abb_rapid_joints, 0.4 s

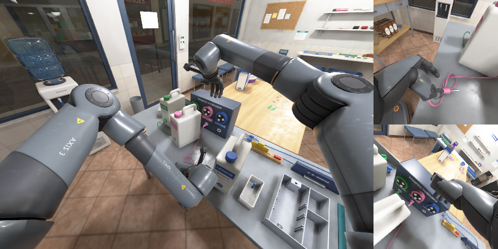R joints 101 37 -77 53 -111 87 -112, 715 -88 1182, -3 -1 -100, 84 -55 -2, 0, tips 58 90 67, 27 87 124, 6 87 124, -16 89 120. L joints 99 28 -117 125 55 -87 -137, 474 11 939, 58 -27 -77, -15 -96 22, 19, tips 17 -20 124, 25 -69 125, 6 -44 75, -13 -40 66. Torso joints 710. Base. Camera 136 4 1476, 77 3 -63, 4 -100 0
T_ROB_R: MoveAbsJ [100.6,37.4,-77.4,53.4,-111.5,87.2,-111.5], vmax, fine, tool0;
T_ROB_R: g_MoveTo 0.0;
T_ROB_R: Set_thumb [58.2,89.6,66.9];
T_ROB_R: Set_index [27.2,87.1,124.3];
T_ROB_R: Set_middle [5.6,87.4,124.4];
T_ROB_R: Set_ring [-16.3,88.5,120.5];
T_ROB_L: MoveAbsJ [99.4,28.4,-117.0,124.9,55.3,-86.9,-136.5], vmax, fine, tool0;
T_ROB_L: g_MoveTo 19.5;
T_ROB_L: Set_thumb [16.9,-20.3,124.0];
T_ROB_L: Set_index [25.5,-68.6,124.9];
T_ROB_L: Set_middle [5.6,-44.0,75.0];
T_ROB_L: Set_ring [-13.1,-40.1,66.2];
Set_torso [710.4];
Set_base [0.0,0.0,0.0];

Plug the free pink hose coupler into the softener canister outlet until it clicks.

T_ROB_R: MoveAbsJ [102.1,24.0,-76.8,35.6,-112.5,82.1,-118.5], vmax, fine, tool0;
T_ROB_R: Set_thumb [57.9,89.7,66.5];
T_ROB_R: Set_index [27.7,87.2,124.3];
T_ROB_R: Set_middle [5.6,87.3,124.5];
T_ROB_R: Set_ring [-15.9,88.7,120.5];
T_ROB_L: MoveAbsJ [99.4,28.3,-117.0,124.8,55.4,-87.1,-136.4], vmax, fine, tool0;
T_ROB_L: g_MoveTo 12.5;
T_ROB_L: Set_thumb [16.5,-24.5,123.1];
T_ROB_L: Set_index [24.9,-68.1,124.6];
T_ROB_L: Set_middle [5.6,-43.0,75.0];
T_ROB_L: Set_ring [-13.1,-40.1,67.2];
